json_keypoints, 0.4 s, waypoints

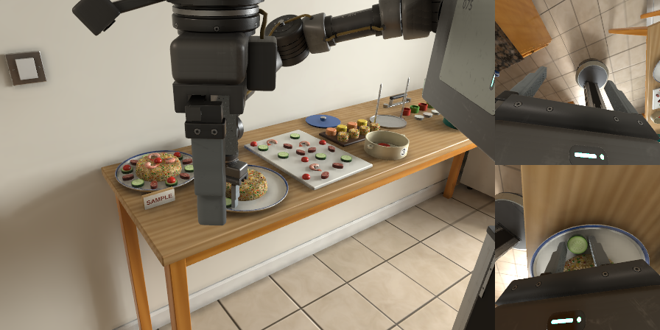R 576 -228 23, 0 0 -100, 90 -43 0, 43. L 514 370 441, 0 0 -100, 0 -100 0, 110. Camera 477 669 604, 4 -89 -46, -100 -5 1
{"right": {"points": [575.8, -227.5, 143.1, 547.2, -214.0, 23.2, 603.8, -241.0, 23.0]}, "left": {"points": [514.4, 369.6, 560.9, 514.3, 304.5, 440.9, 514.4, 434.5, 440.8]}}

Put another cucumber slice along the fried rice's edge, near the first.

{"right": {"points": [574.0, -231.0, 171.2, 545.9, -217.4, 51.1, 602.5, -244.5, 51.2]}, "left": {"points": [514.3, 369.9, 561.1, 514.2, 304.9, 441.1, 514.2, 434.9, 441.0]}}
